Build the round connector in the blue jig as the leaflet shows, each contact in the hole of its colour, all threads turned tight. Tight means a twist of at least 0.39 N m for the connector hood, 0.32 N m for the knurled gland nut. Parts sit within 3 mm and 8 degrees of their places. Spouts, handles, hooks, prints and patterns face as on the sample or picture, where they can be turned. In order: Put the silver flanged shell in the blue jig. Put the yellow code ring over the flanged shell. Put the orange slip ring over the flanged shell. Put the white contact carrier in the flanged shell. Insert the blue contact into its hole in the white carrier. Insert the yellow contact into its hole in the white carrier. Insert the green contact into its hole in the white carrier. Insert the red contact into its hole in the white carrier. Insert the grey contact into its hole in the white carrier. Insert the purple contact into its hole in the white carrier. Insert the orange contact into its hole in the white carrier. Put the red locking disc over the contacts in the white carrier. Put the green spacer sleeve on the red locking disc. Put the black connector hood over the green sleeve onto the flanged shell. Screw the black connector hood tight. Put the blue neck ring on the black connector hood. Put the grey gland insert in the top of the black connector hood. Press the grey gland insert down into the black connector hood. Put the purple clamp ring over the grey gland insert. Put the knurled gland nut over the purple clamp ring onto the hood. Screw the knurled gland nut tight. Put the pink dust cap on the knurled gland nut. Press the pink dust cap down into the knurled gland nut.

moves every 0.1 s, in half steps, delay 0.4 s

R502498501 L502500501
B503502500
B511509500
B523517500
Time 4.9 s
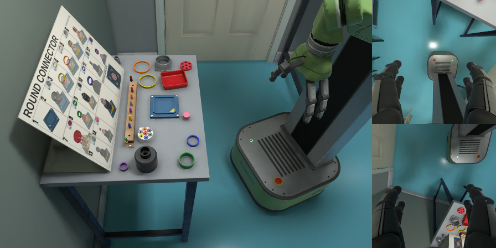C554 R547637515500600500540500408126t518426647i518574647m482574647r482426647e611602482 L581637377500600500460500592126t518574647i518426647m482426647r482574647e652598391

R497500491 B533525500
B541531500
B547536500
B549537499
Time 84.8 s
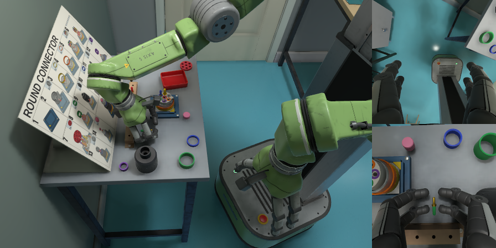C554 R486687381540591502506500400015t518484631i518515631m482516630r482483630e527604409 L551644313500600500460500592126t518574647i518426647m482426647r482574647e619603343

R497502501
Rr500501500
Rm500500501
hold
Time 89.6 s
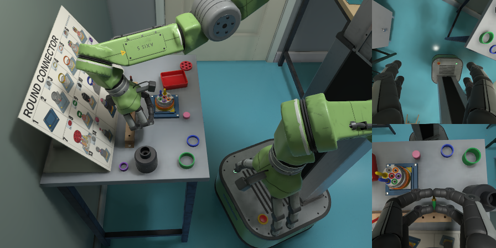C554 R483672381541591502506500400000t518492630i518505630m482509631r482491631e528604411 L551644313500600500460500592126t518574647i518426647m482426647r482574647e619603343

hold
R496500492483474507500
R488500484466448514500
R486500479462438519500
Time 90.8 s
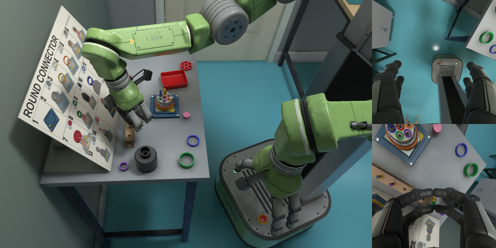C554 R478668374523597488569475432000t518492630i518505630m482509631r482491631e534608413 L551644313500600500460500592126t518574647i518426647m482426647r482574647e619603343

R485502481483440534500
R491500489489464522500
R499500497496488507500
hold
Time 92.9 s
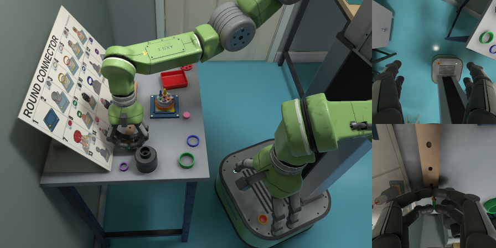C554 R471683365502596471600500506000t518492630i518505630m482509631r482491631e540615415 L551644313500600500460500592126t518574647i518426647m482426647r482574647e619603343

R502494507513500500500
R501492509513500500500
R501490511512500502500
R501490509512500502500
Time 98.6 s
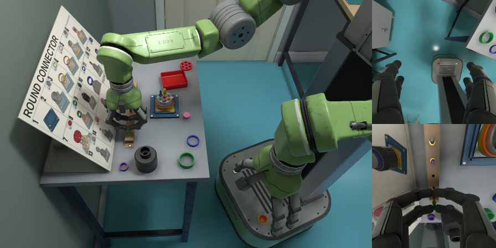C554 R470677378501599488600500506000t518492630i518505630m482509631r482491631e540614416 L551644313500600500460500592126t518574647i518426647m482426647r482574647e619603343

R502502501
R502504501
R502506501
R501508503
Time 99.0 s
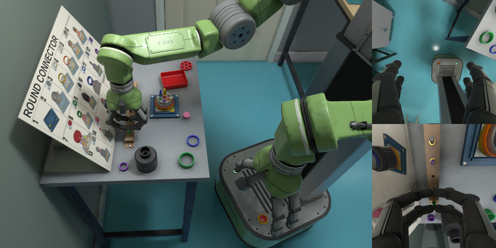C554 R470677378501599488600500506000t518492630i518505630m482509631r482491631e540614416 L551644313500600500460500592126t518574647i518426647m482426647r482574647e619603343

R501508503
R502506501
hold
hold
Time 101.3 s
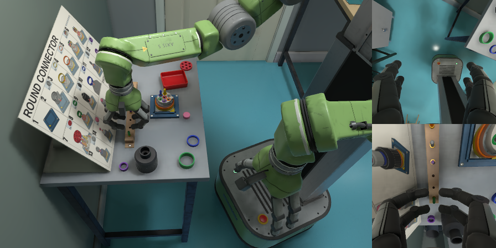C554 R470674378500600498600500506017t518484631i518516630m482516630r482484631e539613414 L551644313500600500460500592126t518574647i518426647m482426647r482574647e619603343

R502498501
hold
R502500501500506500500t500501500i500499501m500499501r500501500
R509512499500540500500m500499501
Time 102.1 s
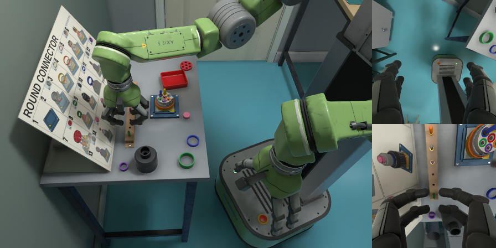C554 R470670378500600500600500500016t518484631i518516631m482516631r482484631e539611412 L551644313500600500460500592126t518574647i518426647m482426647r482574647e619603343

R504526499498520499500
R502516501
R501506503500500500500
hold
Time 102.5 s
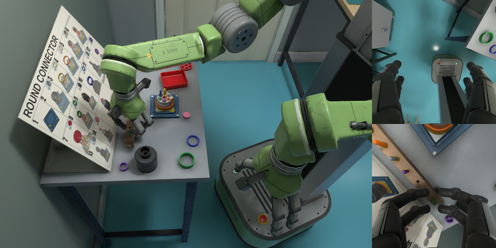C554 R472678377500600500581500441015t518485631i518515631m482515631r482485631e541614412 L551644313500600500460500592126t518574647i518426647m482426647r482574647e619603343

hold
hold
Rt500505500i500494500m500495500r500505500
hold
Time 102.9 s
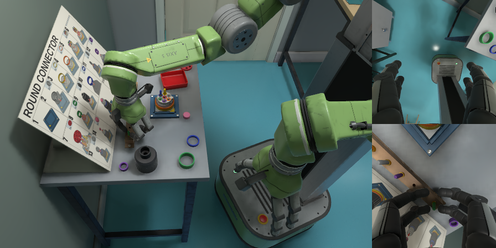C554 R472681377500600500578500438015t518485631i518515631m482515631r482485631e541615412 L551644313500600500460500592126t518574647i518426647m482426647r482574647e619603343

R503500503m500495500r500505500
Rt500504500i500494500m500495500r500505500
Rt500504500i500494500m500495500r500505500
Rm500500499r500500499
Rt500504499m500501499
Rt500501498i500497497m500496497r500505497
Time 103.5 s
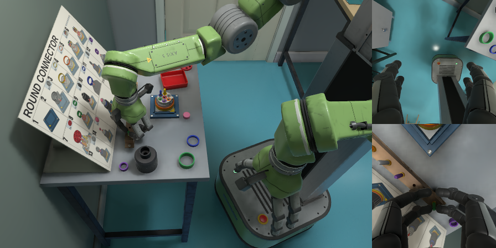C554 R473681377500600500578500438005t518489631i518510631m482511631r482489631e541615412 L551644313500600500460500592126t518574647i518426647m482426647r482574647e619603343

R500498500m500494498
Rt500501498i500496497
hold
Rr500505498
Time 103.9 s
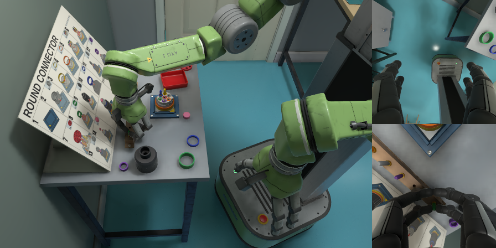C554 R473681377500600500578500438000t518493631i518506632m482510631r482489631e541615413 L551644313500600500460500592126t518574647i518426647m482426647r482574647e619603343

hold
R502490501
R502474501
R508458509499502502500
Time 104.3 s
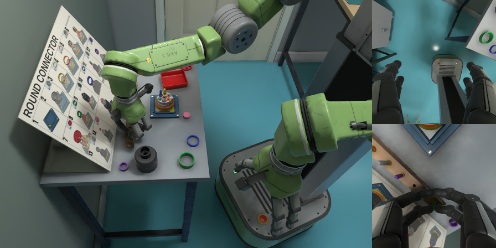C554 R473681377500600500578500438000t518492630i518505630m482509631r482490631e541615412 L551644313500600500460500592126t518574647i518426647m482426647r482574647e619603343

R518448523500508500500
R536448543500514500500
R554458566500518500500
R564470580501520498500
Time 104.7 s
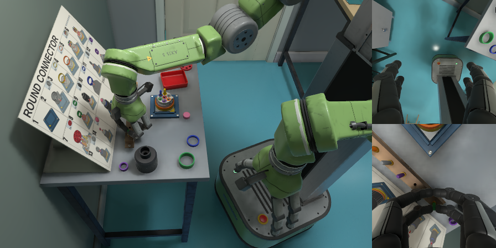C554 R473679377500600500578500438000t518492630i518505630m482509631r482490631e541615413 L551644313500600500460500592126t518574647i518426647m482426647r482574647e619603343

R567474585501520498500
R564484582501522498500
R557498571501522498500
R542512552501520498500t500501499i500498499
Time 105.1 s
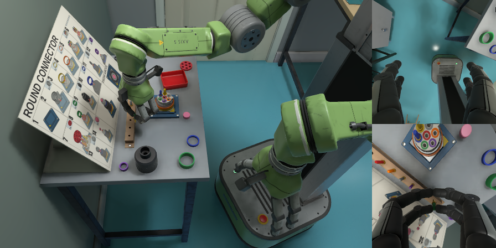C554 R479669386499600500572501431000t518492630i518505630m482509631r482491631e549619419 L551644313500600500460500592126t518574647i518426647m482426647r482574647e619603343

R522522528503516499500
R509522511503510499500
R503512503501504498500
hold
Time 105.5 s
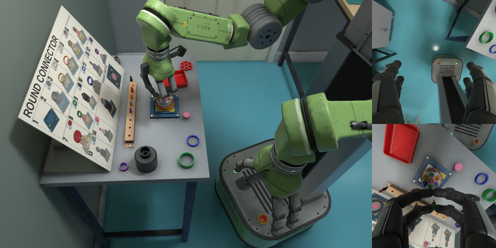C554 R493665403499600499561500420000t518492630i518505630m482509631r482491631e563623428 L552644313500600500460500592126t518574647i518426647m482426647r482574647e619603343

hold
hold
hold
hold
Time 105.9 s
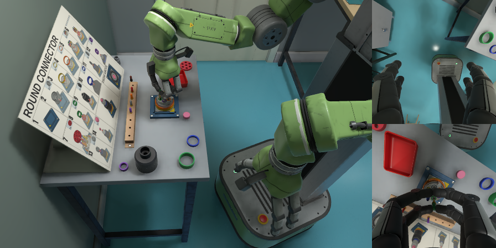C554 R495669406500600500554500416000t518492630i518505630m482509631r482491631e567625430 L551644313500600500460500592126t518574647i518426647m482426647r482574647e619603343

R502502501
R501506503
R501508503
R502508501
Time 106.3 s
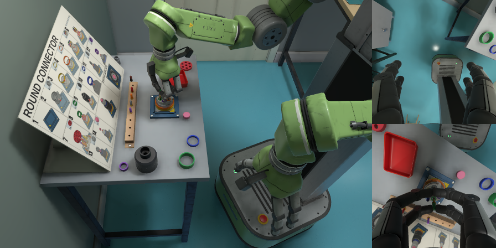C554 R496669406500600500554500416000t518492630i518505630m482509631r482491631e567625430 L551644313500600500460500592126t518574647i518426647m482426647r482574647e619603343

R502508501
R500506500
hold
hold
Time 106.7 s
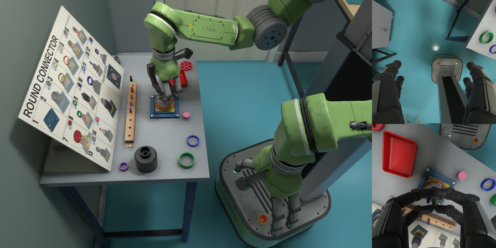C554 R496671407500600500554500416000t518492630i518505630m482509631r482491631e567625430 L551644313500600500460500592126t518574647i518426647m482426647r482574647e619603343

hold
R502502501
hold
R502502501
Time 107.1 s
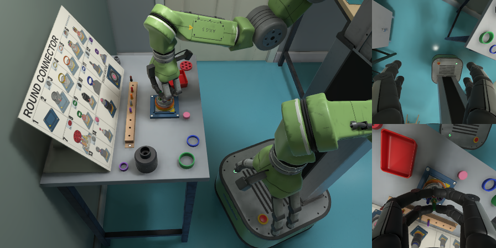C554 R495672406500600500554500416000t518492630i518505630m482509631r482491631e567626430 L551644313500600500460500592126t518574647i518426647m482426647r482574647e619603343

hold
hold
hold
Rt500500499i500499499m500496498r500504498
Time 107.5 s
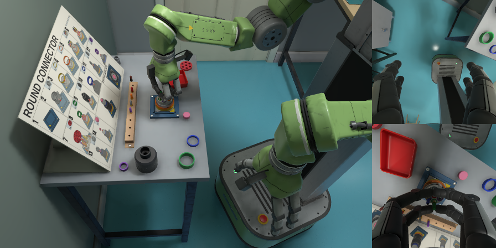C554 R495672406500600500554500416000t518492630i518505630m482509631r482491631e567626430 L551644313500600500460500592126t518574647i518426647m482426647r482574647e619603343

Rt500497500i500503500m500500499r500500499
Rt500494501i500508501m500504500r500496500
Ri500509501m500506500r500495500
Rr500495500
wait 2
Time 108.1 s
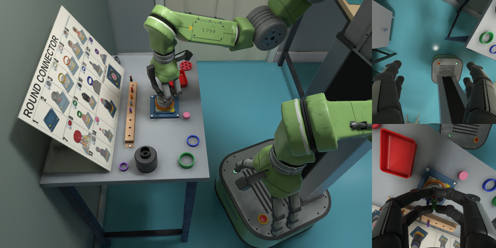C554 R495672406500600500554500416000t518490630i518506630m482509631r482491630e567626430 L551644313500600500460500592126t518574647i518426647m482426647r482574647e619603343

hold
R502498501
hold
R502492501
R502486501
R502478501
R501472498
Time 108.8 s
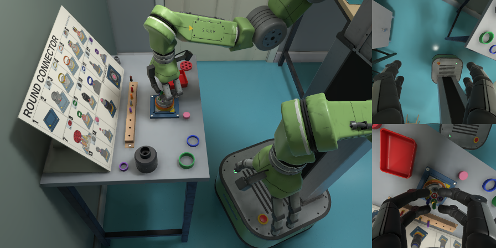C554 R495672406500600500554500416013t518486631i518514631m482515631r482486630e567626430 L551644313500600500460500592126t518574647i518426647m482426647r482574647e619603343

R499476497
R500488500
hold
hold
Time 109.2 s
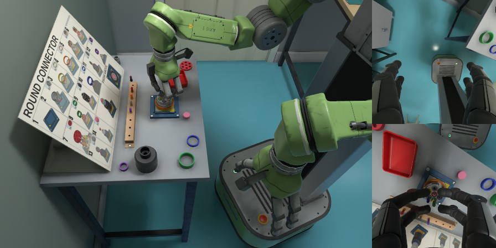C554 R496670406500600500554500416013t518486631i518514631m482515631r482486630e567625430 L551644313500600500460500592126t518574647i518426647m482426647r482574647e619603343

hold
R502500501t500506500i500494500m500495500r500505501
R502502501r500505501
Rt500506500m500495500r500505500
Rt500504499i500494499m500494499r500506499
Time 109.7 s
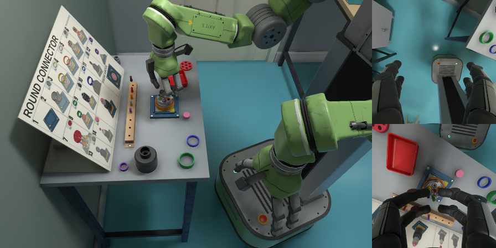C554 R495667406500600500554500416013t518486631i518514631m482515631r482486630e566624429 L551644313500600500460500592126t518574647i518426647m482426647r482574647e619603343

Rt500504500i500495500m500495500r500506500
Rt500501500i500498500m500497500r500503500
Rt500504497i500492495m500492495r500508495
Rt500502498i500495497m500496497r500504497
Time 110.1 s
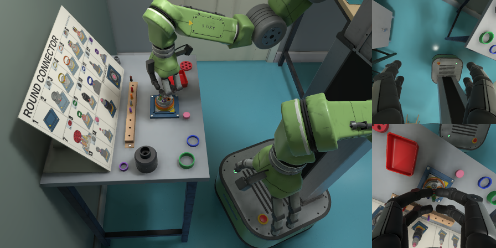C554 R495667406500600500554500416001t518492631i518509631m482510631r482490631e566624429 L551644313500600500460500592126t518574647i518426647m482426647r482574647e619603343

hold
Rm500497499
R500500500500496500500
R499500504500470500500
R498500508500444500500r500503498
R498502508500434500500i500497498m500497498
R496502507500430500500t500501499r500502498
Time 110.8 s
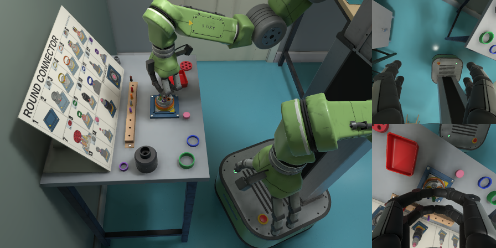C554 R495667406500600500554500416000t518494630i518506631m482506630r482494630e566624429 L551644313500600500460500592126t518574647i518426647m482426647r482574647e619603343

R496502507500430500500
R496502507499430502500r500502499
R496500507499430502500m500498499
R498502508500436500500
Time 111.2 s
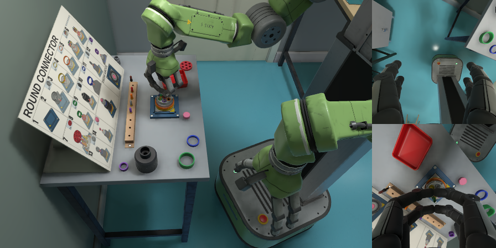C554 R494668407500600500579500438000t518494630i518506631m482507630r482494630e566623430 L551644313500600500460500592126t518574647i518426647m482426647r482574647e619603343

R498500506500460500500
R501500503
hold
hold
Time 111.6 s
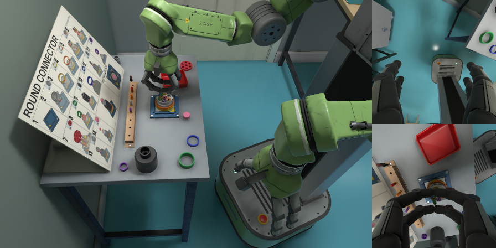C554 R493668409500600500599500487000t518493630i518506630m482506630r482493630e565622430 L551644313500600500460500592126t518574647i518426647m482426647r482574647e619603343

R502500501
R502504501t500501499
R502508501
R502510501i500498498r500502499
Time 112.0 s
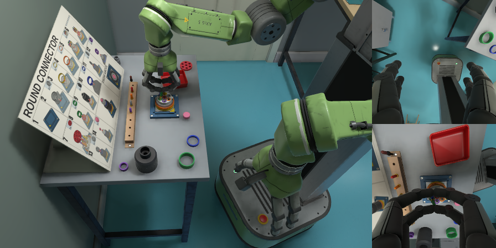C554 R493668409500600500600500504000t518493630i518506630m482506630r482493630e565621430 L551644313500600500460500592126t518574647i518426647m482426647r482574647e619603343

R502510501
R502510501
R500510500
R498510499m500498500
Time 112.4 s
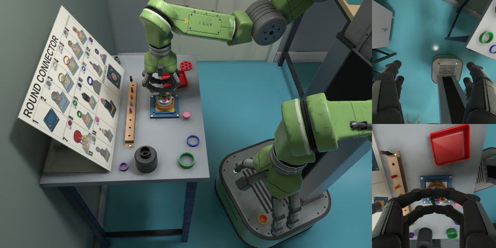C554 R493669409500600500600500504000t518493630i518506630m482507630r482494630e565622430 L552644313500600500460500592126t518574647i518426647m482426647r482574647e619603343

R498510499
R498508499r500501500
R500510500m500499500
R504512501502498501500
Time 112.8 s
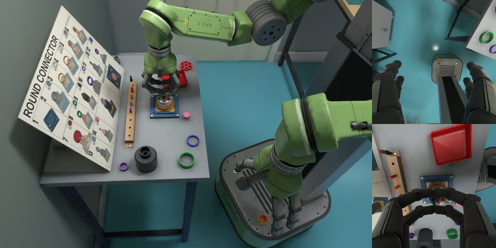C554 R492670409500600499600500504000t518493630i518506630m482506629r482494629e565622430 L552644313500600500460500592126t518574647i518426647m482426647r482574647e619603343

R506514502
R506514502
R504516501
R506518502r500501501
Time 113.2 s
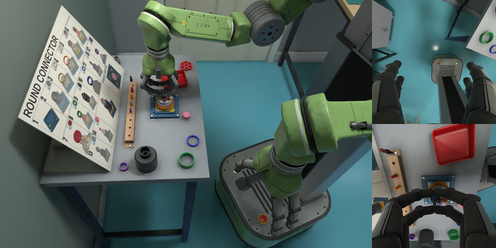C554 R491671409500600499600500504000t518493630i518506630m482506629r482494629e564622430 L551644313500600500460500592126t518574647i518426647m482426647r482574647e619603343

R505522504
R507524504
R507526504
R509528505
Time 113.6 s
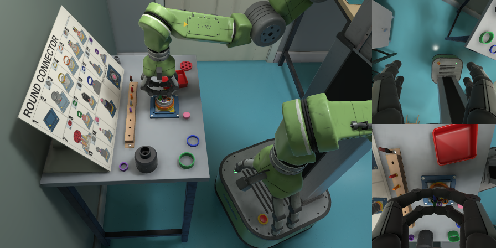C554 R491672408499600499600501505000t518493630i518506630m482506627r482494627e565622430 L552644313500600500460500592126t518574647i518426647m482426647r482574647e619603343

hold
hold
Rm500500504
hold
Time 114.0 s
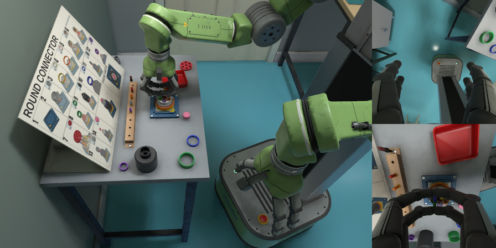C554 R491673408498600499600502505000t518493630i518506630m482506626r482493626e565623430 L552644313500600500460500592126t518574647i518426647m482426647r482574647e619603343

R507522504
R505504504t500499500i500501500m500503505r500498504
R502482501t500494500i500506500m500508505r500493505
R497472501t500491501i500510501m500511504r500490504
R493468502500504500500
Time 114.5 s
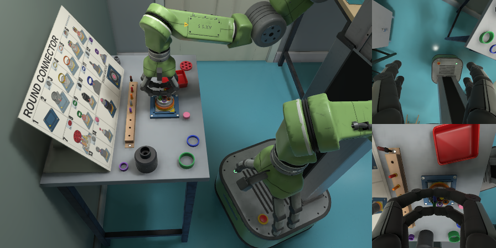C554 R491673408498600499600502505000t518493630i518506630m482506625r482493626e565623430 L552644313500600500460500592126t518574647i518426647m482426647r482574647e619603343

R481476513500522500500
R463488524500542500500t500499500i500502500
R448504531500564500500m500500499r500500499
R441516533500578500500m500499500r500501500
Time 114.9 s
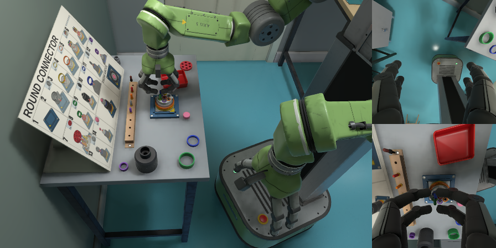C554 R491669409500600500600500505010t518486631i518512630m482514630r482486630e564622430 L551644313500600500460500592126t518574647i518426647m482426647r482574647e619603343

R440524535500584500500
R447532533500582500500t500501500i500499500
R463540524502572501500m500499500r500501500
R481544513501554503500
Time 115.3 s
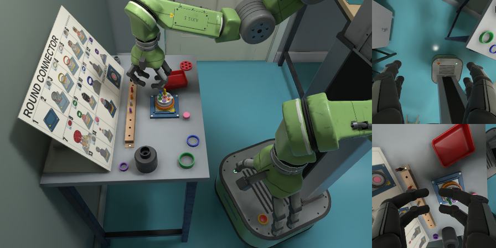C554 R482668414500600500595500468016t518484631i518516631m482516630r482484630e557620430 L552644313500600500460500592126t518574647i518426647m482426647r482574647e619603343

R494538506499530502500
R501528503
R502516501501502503500
hold
